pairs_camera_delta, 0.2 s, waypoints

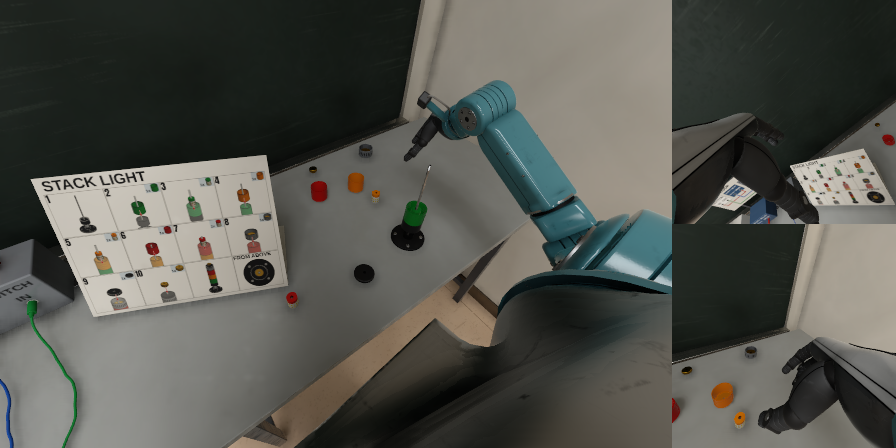R 187 -187 661, -45 43 79, 41 -68 60, 42, tips 15 7 125, 16 86 126, 6 43 74. L -153 -252 61, -7 59 81, 61 67 -43, 96, tips 15 12 123, 21 -106 124, 4 -106 125. Base. Camera 580, 0 -66 -75

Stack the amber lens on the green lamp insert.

R: position x=-34 y=-7 z=+18 rotation rx=+0.5 ry=+6.3 rz=+7.1 grip=+1 thumb thumb_x=+0 thumb_y=+0 thumb_z=+0 index index_x=+0 index_y=+0 index_z=+0 middle middle_x=+0 middle_y=+0 middle_z=+0 | L: position x=+0 y=+0 z=+0 rotation rx=+0.0 ry=+0.1 rz=+0.0
